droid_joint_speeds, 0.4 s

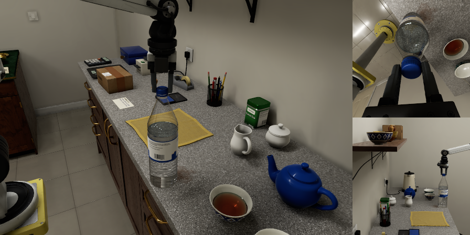R joints -5 7 97 1 77 123, 513 34 317, -1 1 -100, 88 -47 -2, 30. Camera 267 -505 553, 41 77 -48, 88 -47 1

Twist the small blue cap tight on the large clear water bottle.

[0.00, 0.00, 0.00, 0.00, 0.00, 0.00, 0.32]
